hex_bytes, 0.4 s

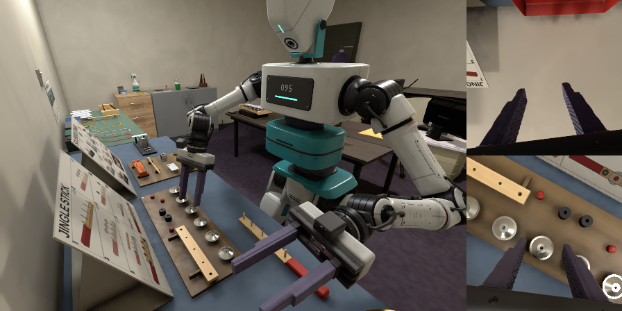R -155 440 639, -18 95 -25, -81 0 59, 58. L 23 284 208, -86 8 -50, 50 13 -85, 58. Base. Camera 1283, -1 40 92, 100 1 0

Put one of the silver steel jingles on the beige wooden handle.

8008008008008008008C479E6F780983B6D1B7C8CD800800800
